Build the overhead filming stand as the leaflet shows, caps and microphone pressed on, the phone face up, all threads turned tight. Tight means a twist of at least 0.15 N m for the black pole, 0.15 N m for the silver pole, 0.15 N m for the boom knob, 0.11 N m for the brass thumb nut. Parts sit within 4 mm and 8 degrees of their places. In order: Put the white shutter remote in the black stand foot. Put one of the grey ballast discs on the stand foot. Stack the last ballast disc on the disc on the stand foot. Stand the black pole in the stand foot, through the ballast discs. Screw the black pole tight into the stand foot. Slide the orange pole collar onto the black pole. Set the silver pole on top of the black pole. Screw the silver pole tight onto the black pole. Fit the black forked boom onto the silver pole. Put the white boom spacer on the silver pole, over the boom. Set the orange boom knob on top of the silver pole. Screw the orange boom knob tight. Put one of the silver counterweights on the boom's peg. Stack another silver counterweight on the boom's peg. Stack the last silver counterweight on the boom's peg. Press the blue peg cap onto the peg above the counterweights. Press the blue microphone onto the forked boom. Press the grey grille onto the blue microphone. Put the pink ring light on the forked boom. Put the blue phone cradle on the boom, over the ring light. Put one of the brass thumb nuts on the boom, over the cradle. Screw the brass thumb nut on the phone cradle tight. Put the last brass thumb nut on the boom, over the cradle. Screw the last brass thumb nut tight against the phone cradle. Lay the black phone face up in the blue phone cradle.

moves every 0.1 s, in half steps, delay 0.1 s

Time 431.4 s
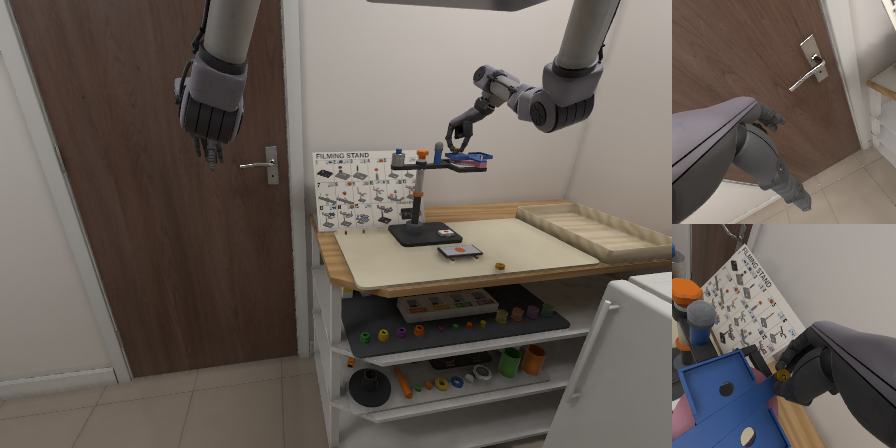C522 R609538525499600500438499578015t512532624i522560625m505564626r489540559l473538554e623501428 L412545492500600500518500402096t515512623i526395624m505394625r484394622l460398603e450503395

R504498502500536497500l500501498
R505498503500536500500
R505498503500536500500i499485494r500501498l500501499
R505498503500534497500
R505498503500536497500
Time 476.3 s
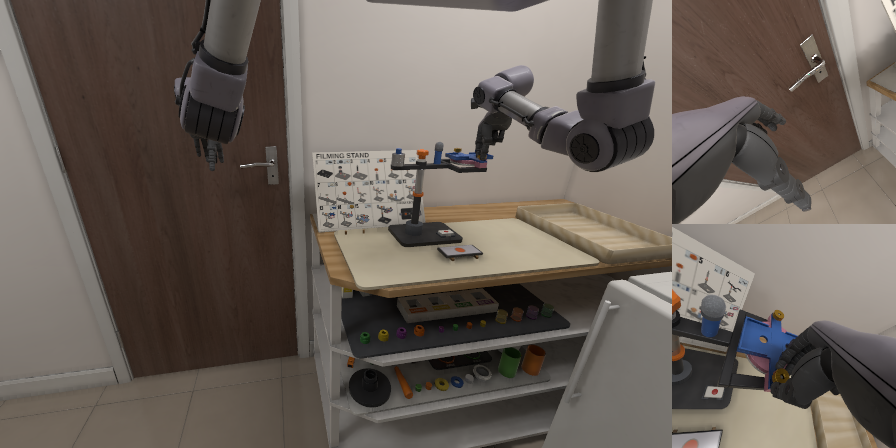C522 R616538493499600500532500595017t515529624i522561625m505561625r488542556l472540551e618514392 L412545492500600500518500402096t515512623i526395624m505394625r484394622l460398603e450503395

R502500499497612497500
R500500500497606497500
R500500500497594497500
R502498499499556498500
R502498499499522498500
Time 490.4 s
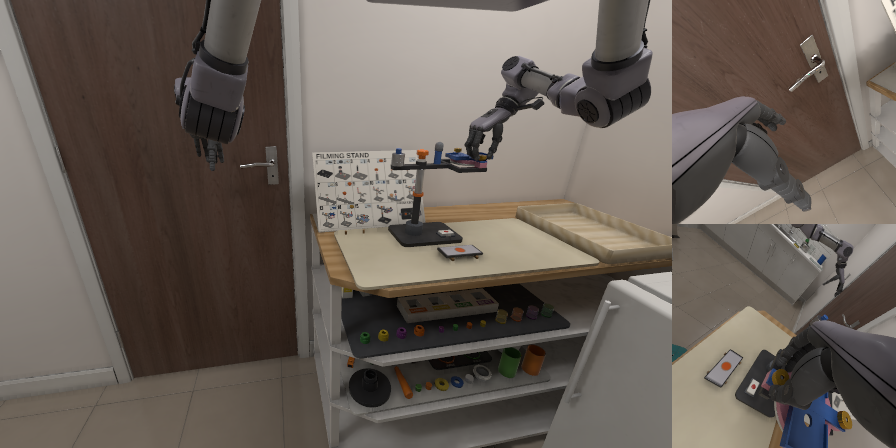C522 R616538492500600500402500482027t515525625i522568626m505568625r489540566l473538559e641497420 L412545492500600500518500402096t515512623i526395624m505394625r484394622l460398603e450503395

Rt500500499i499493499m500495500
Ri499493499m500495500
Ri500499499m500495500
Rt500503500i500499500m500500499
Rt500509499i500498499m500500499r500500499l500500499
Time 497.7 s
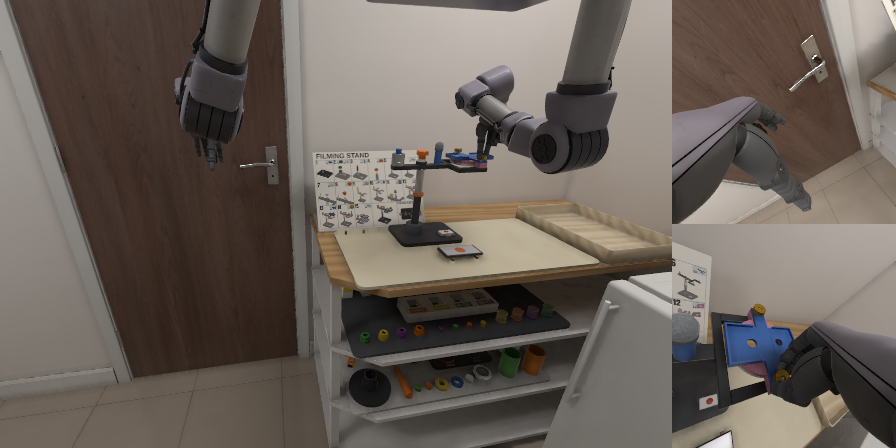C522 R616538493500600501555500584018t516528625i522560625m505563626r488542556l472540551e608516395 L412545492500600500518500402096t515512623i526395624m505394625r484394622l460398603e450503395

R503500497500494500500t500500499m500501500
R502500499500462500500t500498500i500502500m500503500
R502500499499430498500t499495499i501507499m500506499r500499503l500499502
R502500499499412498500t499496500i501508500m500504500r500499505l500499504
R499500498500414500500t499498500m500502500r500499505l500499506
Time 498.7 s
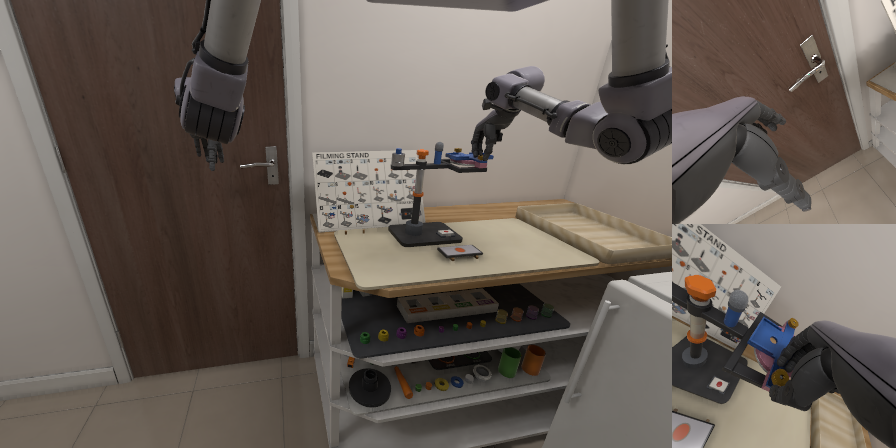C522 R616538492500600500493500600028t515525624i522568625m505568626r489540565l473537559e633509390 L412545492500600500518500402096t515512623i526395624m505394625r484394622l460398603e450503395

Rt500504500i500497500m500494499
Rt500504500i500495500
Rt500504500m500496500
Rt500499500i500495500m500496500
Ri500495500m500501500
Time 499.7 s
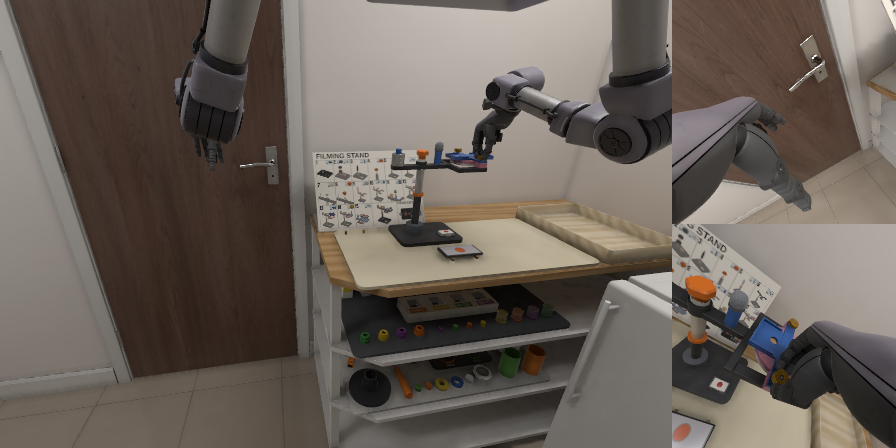C522 R616538492500600500493500600018t515529624i522561625m505562625r489540565l473538558e633509390 L412545492500600500518500402096t515512623i526395624m505394625r484394622l460398603e450503395

R501500502500516500500t502521493i499489496m500489495r500500497l500500498
R501500502500530500500t502524492i499488496m500488495r500500497l500500498
R503500500500538500500l500500498
R503498500500538500500t504528489i499487495m500486493r500500497l500500498
R503500500500540500500t506531487i499486494m500485492l500501498
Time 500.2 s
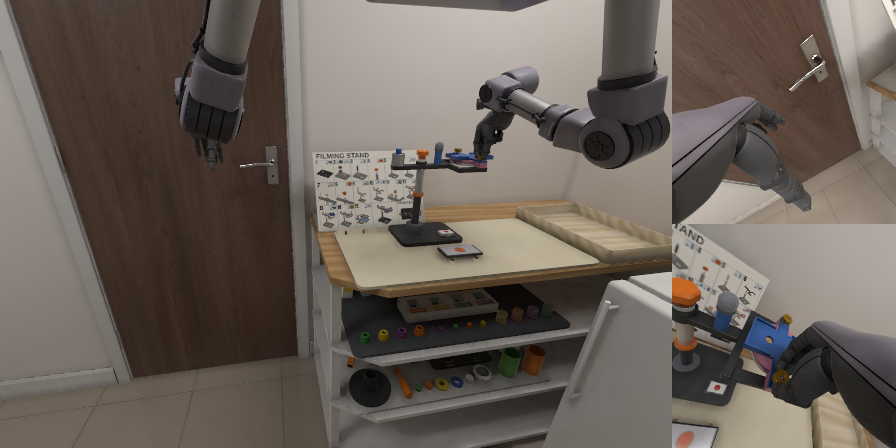C522 R616538493500600500514500599017t513529624i522560625m505561625r489540561l473537555e623513391 L412545492500600500518500402096t515512623i526395624m505394625r484394622l460398603e450503395

R503500500499540498500t507532486i499485494m500484492r500501497l500501498
R503498500499540498500t508534485i499484493m500483492l500501498
R501498502500536497500i499484494r500501498l500501498
R503500500502524499500r500501498
hold
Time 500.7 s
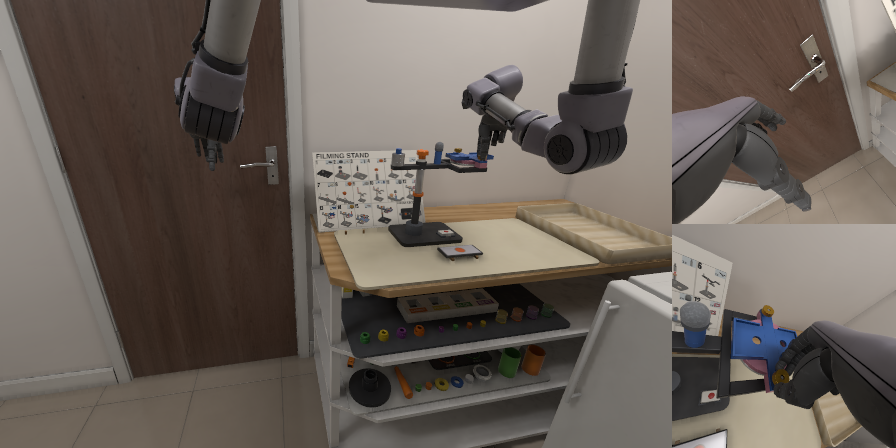C522 R616538493500600500546500589015t509530624i522559624m505561625r488541557l473539552e611516393 L412545492500600500518500402096t515512623i526395624m505394625r484394622l460398603e450503395

Rt513534485i499485494r500501499l500501499
hold
Rt511527490i499489496m500487494
Rt503509498i500496499m500495498
Rt499500500i500501500m500501500l500499501
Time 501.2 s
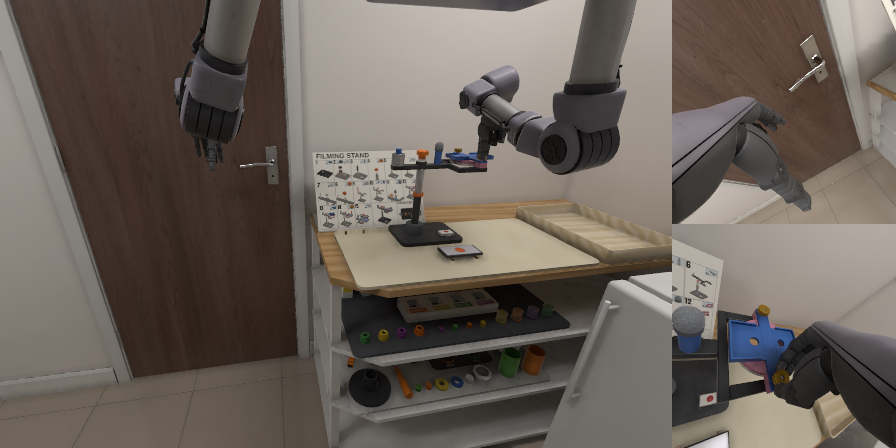C522 R616538493500600501547499588016t510530624i522559625m505561625r488542556l472540551e611516393 L412545492500600500518500402096t515512623i526395624m505394625r484394622l460398603e450503395

R502498499t499500500
Rt500500499i500501500m500501500
Rm500501500
R500496500t500498500i500502500m500503500
R499474496t502494500i501507500m500507500r500499503l500499502
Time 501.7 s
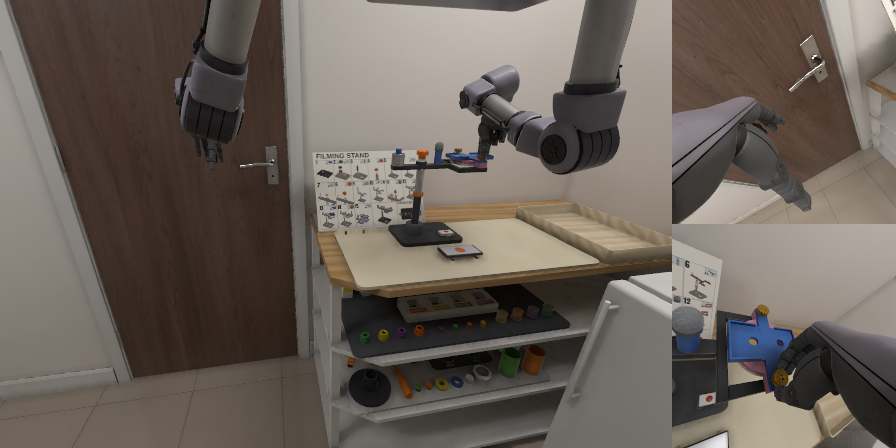C522 R617538493500600501548499588020t509527623i522562625m505563625r488542556l472539552e611516394 L412545492500600500518500402096t515512623i526395624m505394625r484394622l460398603e450503395

R493452488500498500500t504493501i501510500m500507500r500499505l500499505
R473452455500490500500t505496501r500499506
R454474419498480501500t504500500i500503500r500499506l500499505
R445518400497472500500t502501500r500499505
R449558412499466498500t501501500r500499504l500500503
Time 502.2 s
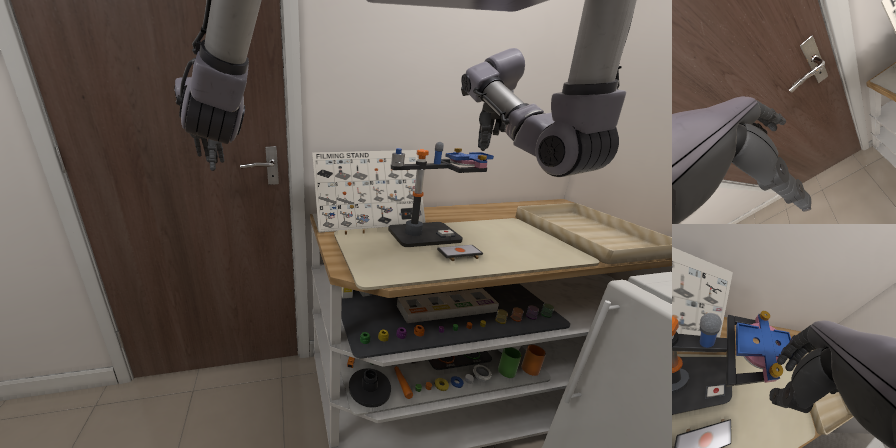C522 R610529481500600501539499592034t514522624i523572625m505571625r489541563l473538557e603517382 L412545492500600500518500402096t515512623i526395624m505394625r484394622l460398603e450503395

R465596441500466500500
R482616471500468503500
R490626488498468501500
R491630492500468500500
R491634492501470502500
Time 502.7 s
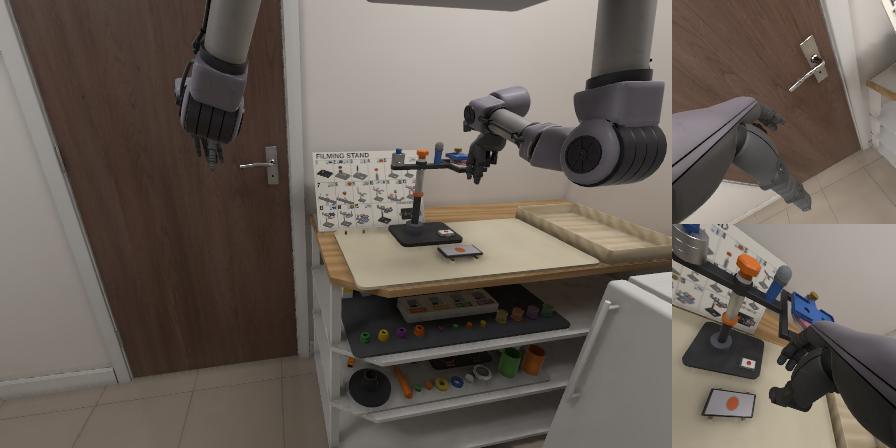C522 R603553470500600500513500599033t515522624i523571625m505571625r489540566l473538560e603515365 L412545492500600500518500402096t515512623i526395624m505394625r484394622l460398603e450503395

R492628491501470502500
R492628491501470502500
R494620492501472502500
R496600495500482500500
R500570500
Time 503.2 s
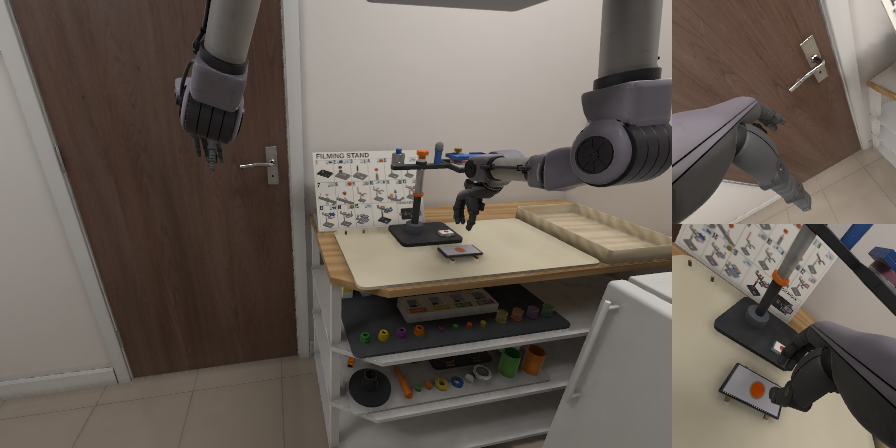C522 R601590467500600500483500599033t515522624i523571625m505571625r489540566l473538560e606515368 L412545492500600500518500402096t515512623i526395624m505394625r484394622l460398603e450503395

R498536501
R500512500
hold
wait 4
Rt500496500i500504500m500504500
Rt500493500i501507500m500508500
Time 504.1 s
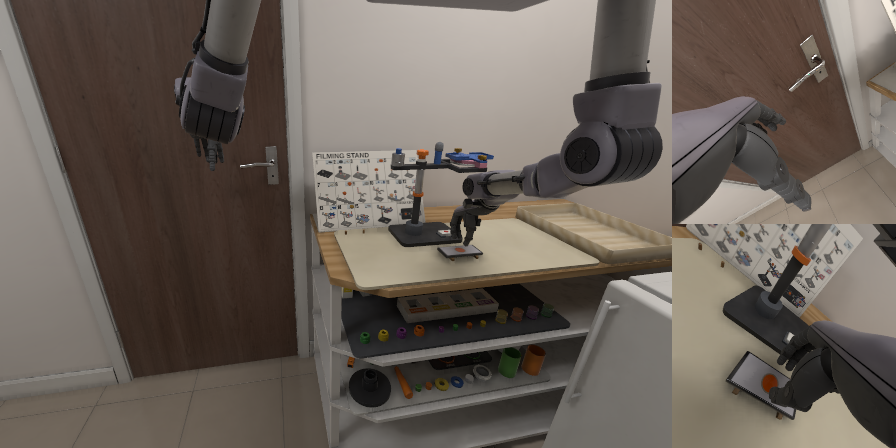C522 R601597467500600500482500598033t515522624i523571625m505571625r489540566l473538560e605515370 L412545492500600500518500402096t515512623i526395624m505394625r484394622l460398603e450503395

Rt500490500i501510500m500510500
Rt500489500i501511500m500511500
Rt500488500i501511500m500511500
Rt501488500i501511500m500511500
Ri501508500m500508500
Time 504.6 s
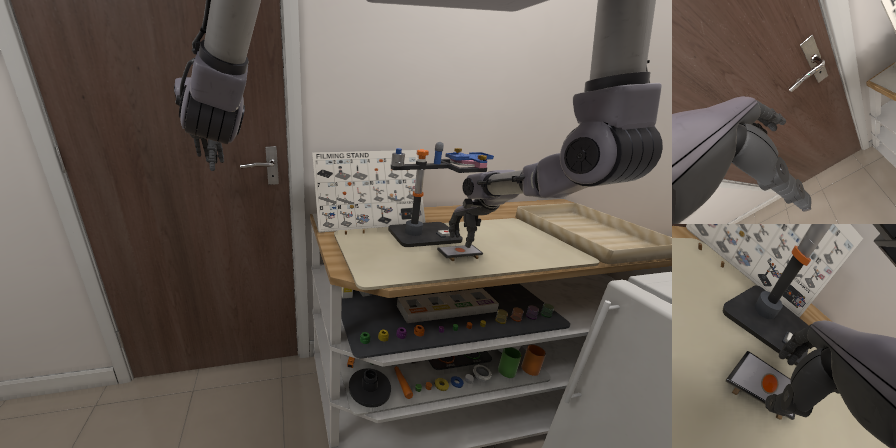C522 R601597467500600500482500598063t514508624i524586625m505586625r489540566l473538560e605515370 L412545492500600500518500402096t515512623i526395624m505394625r484394622l460398603e450503395

Rm500505500
Rt500498500
hold
R500508500
R500522500
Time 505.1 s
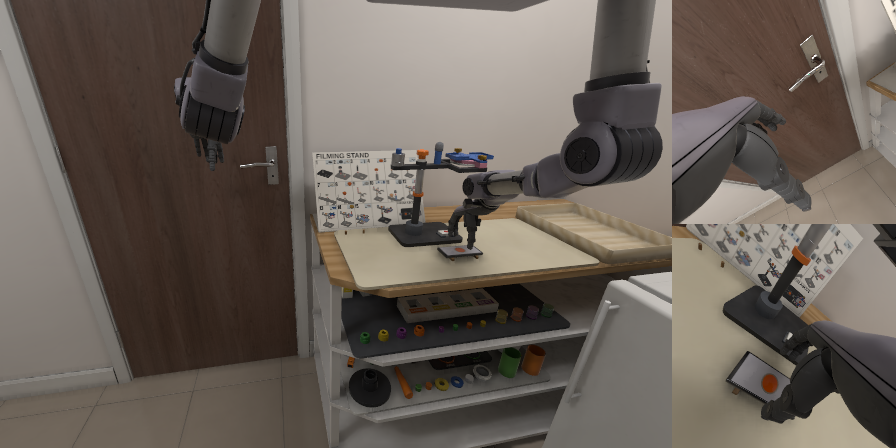C522 R601597467500600500482500598077t515501624i525592625m505593625r489540566l473538560e605516370 L412545492500600500518500402096t515512623i526395624m505394625r484394622l460398603e450503395

R498532501
R499534498
R500530500
R500522500
R500512500
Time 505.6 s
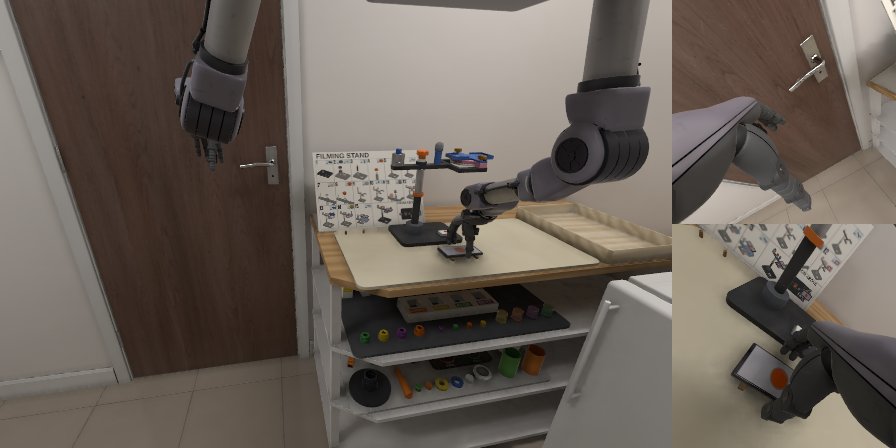C522 R601605467500600500482500598077t515501624i525592625m505593625r489540566l473538560e604516374 L412545492500600500518500402096t515512623i526395624m505394625r484394622l460398603e450503395

hold
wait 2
Rt500503500i500496500m500496500
Rt500505500i500495500m500495500
Ri500495500m500495500
Rt500505500i500495500m500495500
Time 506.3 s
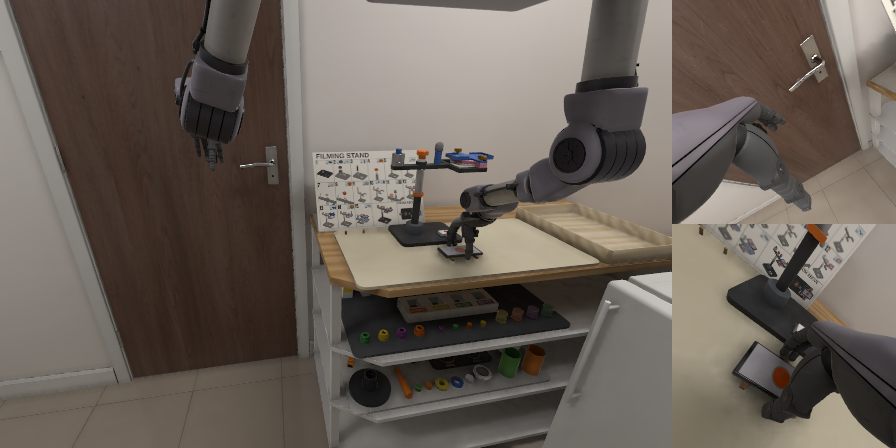C522 R600606467500600500482500598070t515504624i524588625m505589625r489540566l473538560e604516374 L412545492500600500518500402096t515512623i526395624m505394625r484394622l460398603e450503395

Rt500505500i500495500m500495500
Ri500495500m500495500
Rt500504500i500495500m500495500
Rt500504500i500495500m500495500
Rt500504500i500495500m500495500
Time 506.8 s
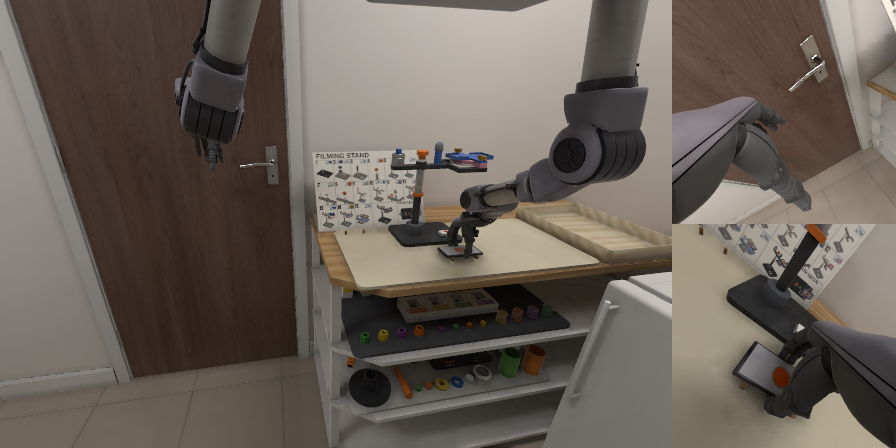C522 R600606467500600500482500598057t515509624i524582625m505582625r489540566l473538560e604516374 L412545492500600500518500402096t515512623i526395624m505394625r484394622l460398603e450503395

Ri500499500m500499500
Rt500512499i500495500m500496499r500500498l500500498
Rt501521497i499492499m500492498r500500497
Rt501523497i499490499m500490498l500500497
Rt502523497i499488499m500488498r500500497
R500486500i499487499r500500497l500500498
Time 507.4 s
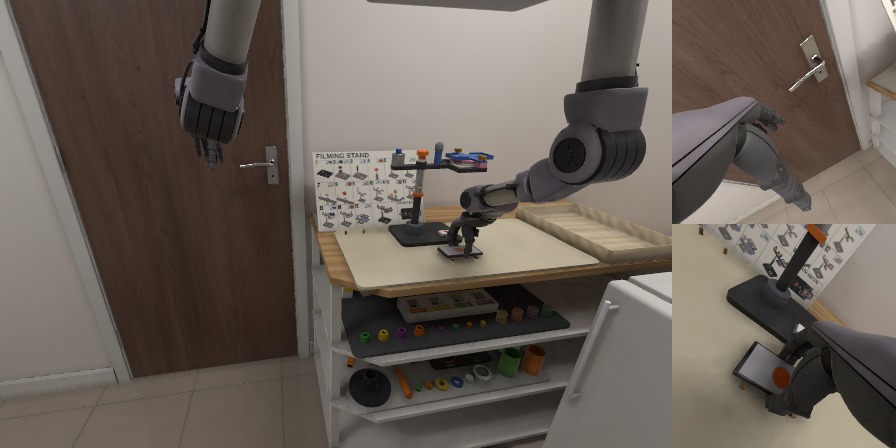C522 R600606467500600500482500598054t515512624i524580625m505581625r489540563l473538557e604516374 L412545492500600500518500402096t515512623i526395624m505394625r484394622l460398603e450503395

R500462500i499487498m500488497l500500498
R500432500i499488498m500488497r500500497l500500498
R500404500
R500384500r500501497l500501498
R501376502
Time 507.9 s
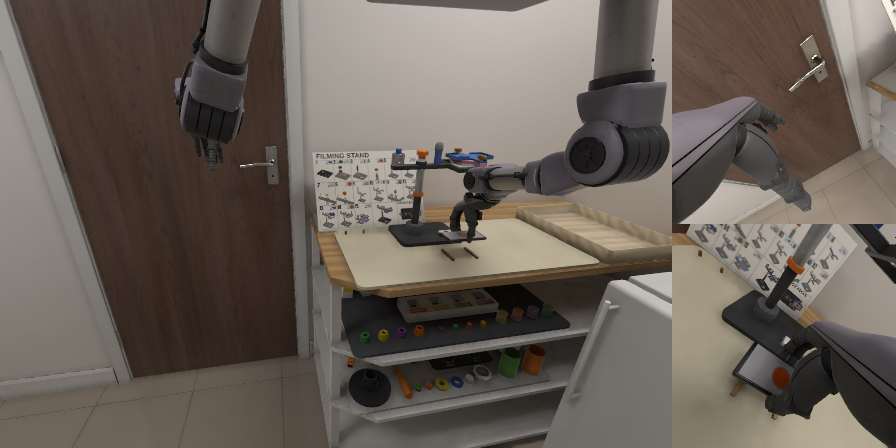C522 R600586467500600500482500598053t515511624i523580625m505580625r489540558l473538554e607514366 L412545492500600500518500402096t515512623i526395624m505394625r484394622l460398603e450503395

R501376502
R501374502r500501499l500501498
R500378500
R498378501
R502376512r500501499l500501499
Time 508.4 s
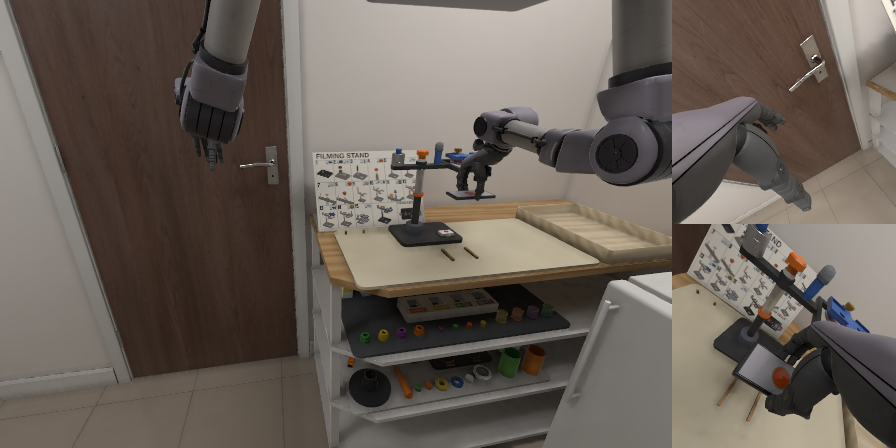C522 R600553467500600500482500598053t515511624i523580625m505580625r488542557l472540552e612513363 L412545492500600500518500402096t515512623i526395624m505394625r484394622l460398603e450503395

R507380525
R516394549
R522416575
R528440598
R535464613
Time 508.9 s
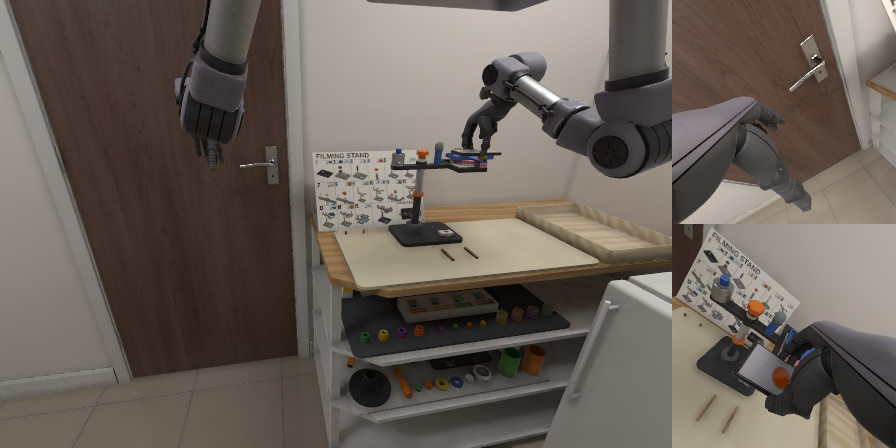C522 R605528482500600500482500598053t515511624i523580625m505580625r488543556l472540551e625512385 L412545492500600500518500402096t515512623i526395624m505394625r484394622l460398603e450503395

R535482616
R535488616
R527502594
R519524562
R508532529
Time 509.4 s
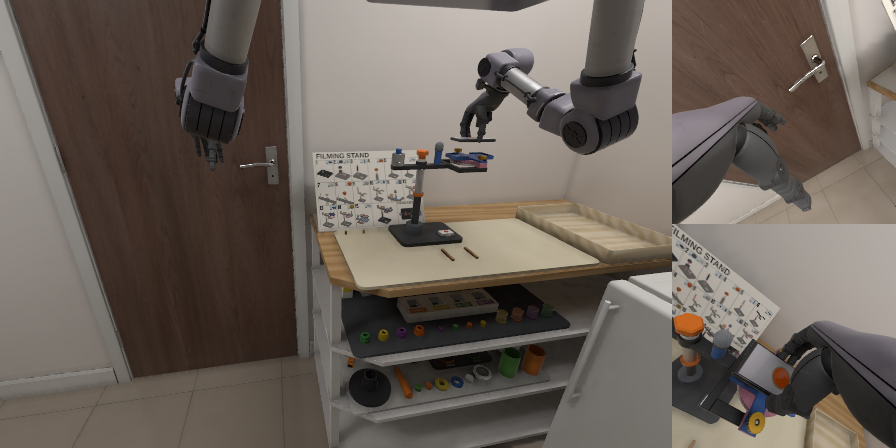C522 R613527507500600499482501598053t515511624i523580625m505580625r488543556l472540551e628508407 L412545492500600500518500402096t515512623i526395624m505394625r484394622l460398603e450503395

R502518509
hold
R500502500
hold
Rt503524497
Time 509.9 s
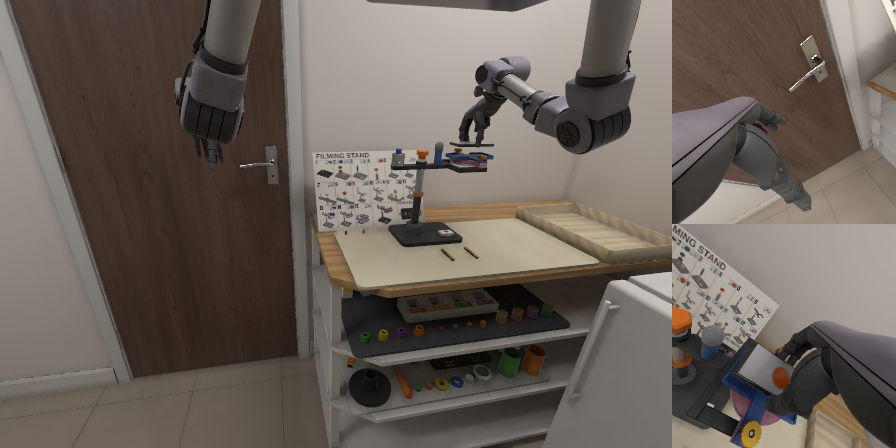C522 R613530509500600500482500598053t515511624i523580625m505580625r488543556l472540551e627509409 L412545492500600500518500402096t515512623i526395624m505394625r484394622l460398603e450503395

hold
hold
hold
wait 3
R500516500
R501530502
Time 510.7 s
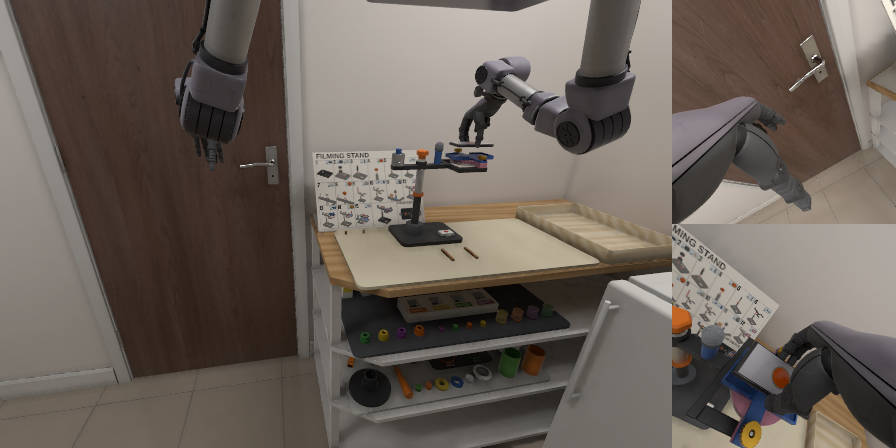C522 R613530509500600500482500598053t516511625i523580625m505580625r488543556l472540551e626509409 L412545492500600500518500402096t515512623i526395624m505394625r484394622l460398603e450503395

R500532500
R501522502
R501520502
R500520500
hold
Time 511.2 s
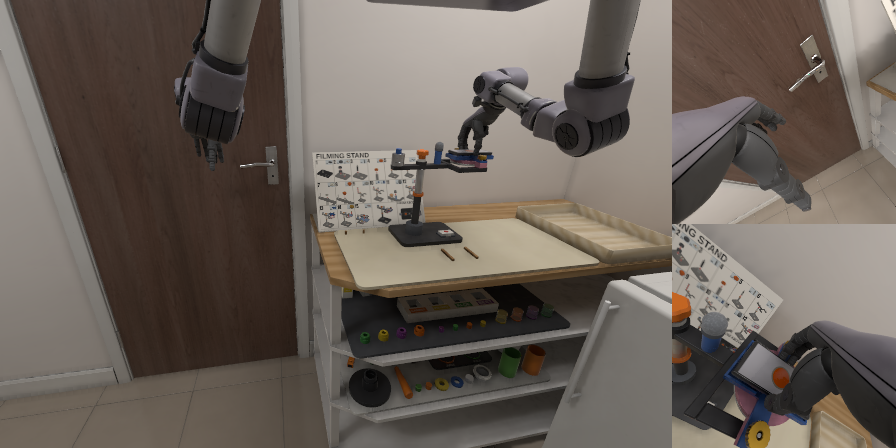C522 R613538509500600500482500598053t516511625i523580625m505580625r488543556l472540551e624510407 L412545492500600500518500402096t515512623i526395624m505394625r484394622l460398603e450503395

hold
R500502500
Rt501524496m500489498
R500504500t501518498i499491499m500492499
Rt500506500i500497500m500497500
Rt500499500i500501500m500501500
R499502498500500500500
Ri500501500m500502500
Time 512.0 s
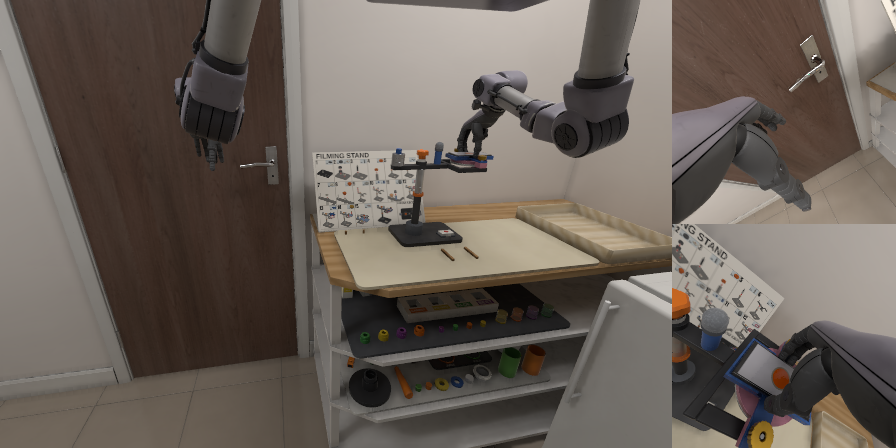C522 R613539509500600500482500598057t515509625i524580625m505580625r488543556l472540551e624510407 L412545492500600500518500402096t515512623i526395624m505394625r484394622l460398603e450503395

Rt501500500i500501500
R500502500t501498500i500504500m500504500
Rt500494500i501509500m500508500r500499503l500499502
R500498500t500491500i501513500m500513500r500498506l500499504
R500478500t499491500i501512500m500512500r500497507l500499504
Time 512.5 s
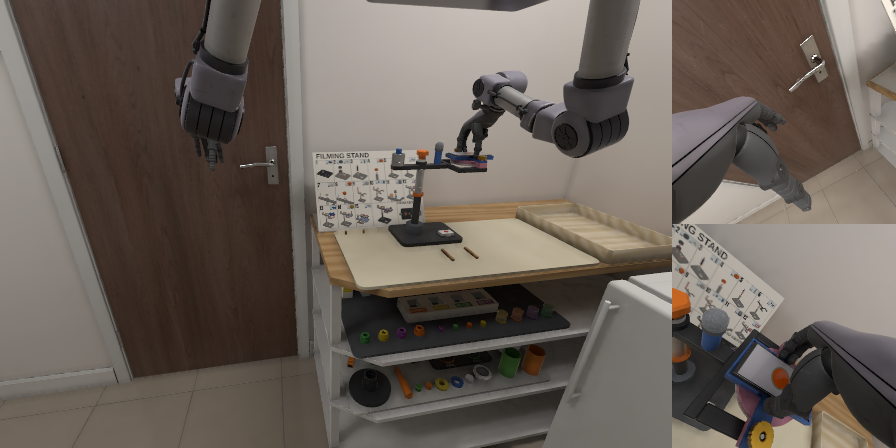C522 R613539509500600500482500598065t516506625i524587625m505585625r488542557l472540552e624510407 L412545492500600500518500402096t515512623i526395624m505394625r484394622l460398603e450503395

R501456494t499496500i500504500m500509500r500499506l500499505
R508444462t500501500i500498500m500501500r500500504l500499504
R515450426t500503500m500497500r500500503l500499504
R520464401m500496500l500499502
R520474398m500497500
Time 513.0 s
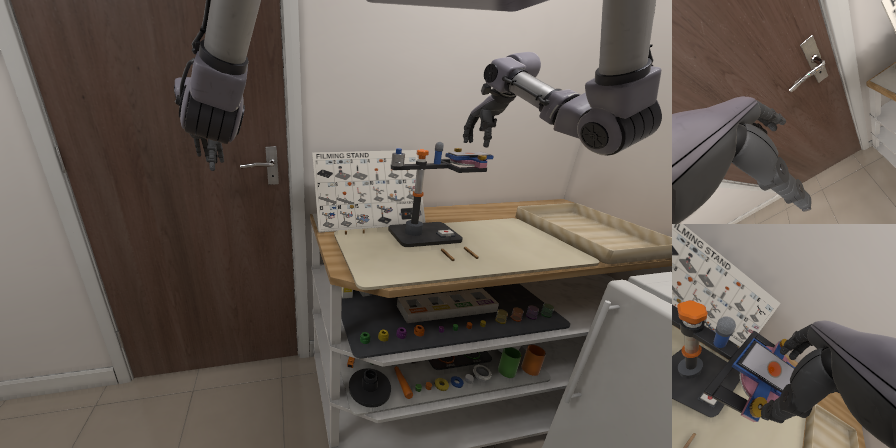C522 R616527496501600501482500598076t515502625i525592625m505593625r489540565l473538559e639505397 L412545492500600500518500402096t515512623i526395624m505394625r484394622l460398603e450503395

R516482412
R509488436
R503494466
hold
hold
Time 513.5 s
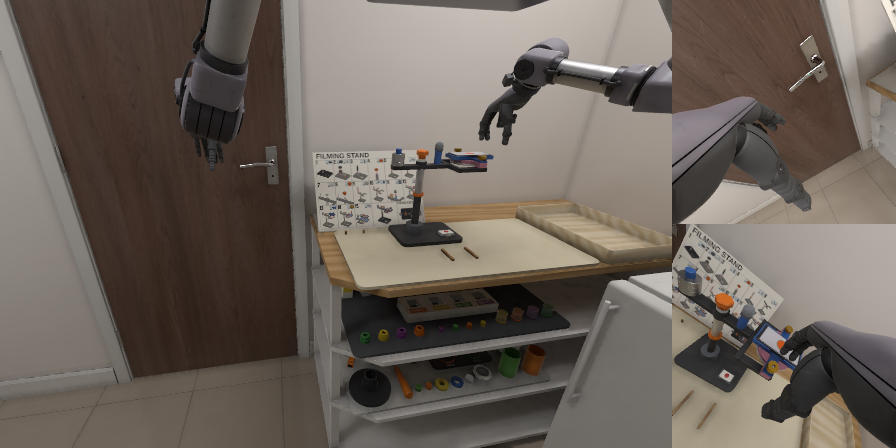C522 R618524482500600500482500598075t515502625i525592625m505592625r489540566l473538559e658492385 L412545492500600500518500402096t515512623i526395624m505394625r484394622l460398603e450503395

hold
hold
hold
hold
hold
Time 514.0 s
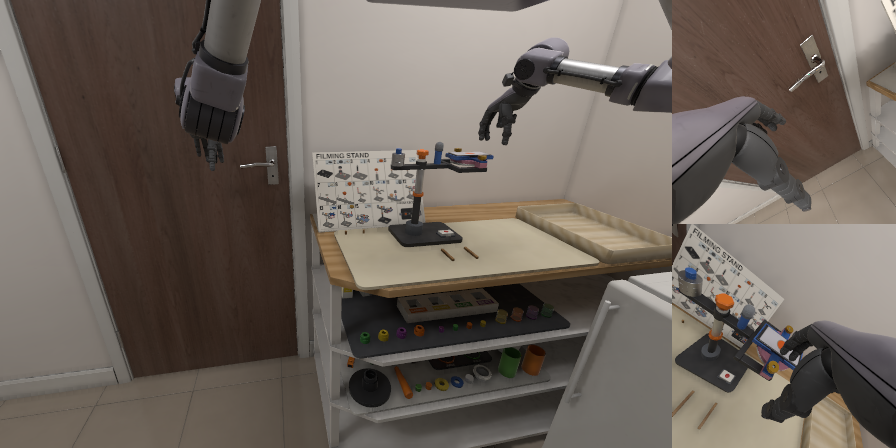C522 R618524482500600500482500598075t515502625i525592625m505592625r489540566l473538559e658492385 L412545492500600500518500402096t515512623i526395624m505394625r484394622l460398603e450503395

hold
hold
hold
hold
hold
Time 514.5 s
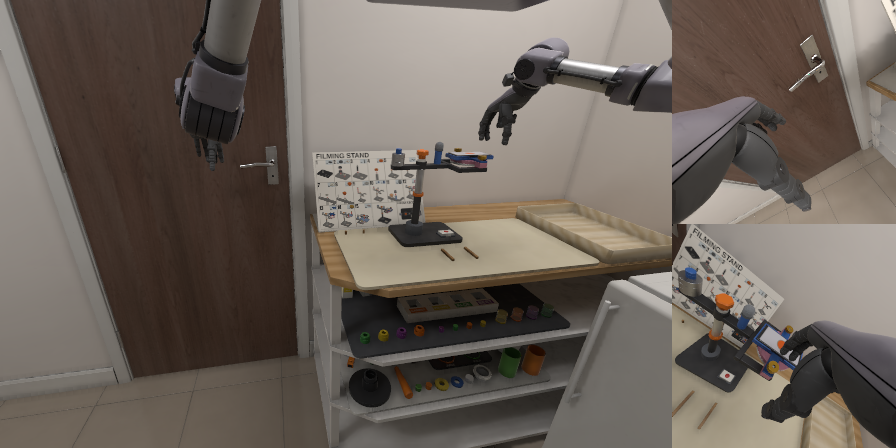C522 R618524482500600500482500598075t515502625i525592625m505592625r489540566l473538559e658492385 L412545492500600500518500402096t515512623i526395624m505394625r484394622l460398603e450503395

done
